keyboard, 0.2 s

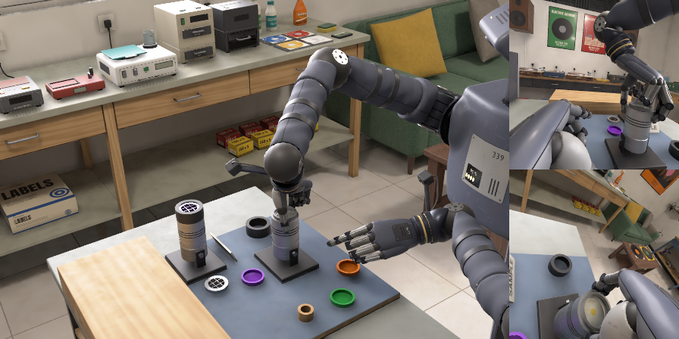R 37 682 1056, 0 100 0, 20 0 98, 51, tips 9 14 124, 25 80 125, 7 80 125, -10 43 56, -22 42 51. L 166 706 994, -72 57 39, 67 41 63, 75, tips 15 12 123, 17 -105 124, 5 -51 97, -12 -52 104, -24 -61 105. Camera 814, -2 47 88, 100 5 0

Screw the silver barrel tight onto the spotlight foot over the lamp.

R> x15 thumb 2 0 0 L> x3 index -1 0 0 middle 0 0 -5 ring 0 1 -15 little 0 4 -22
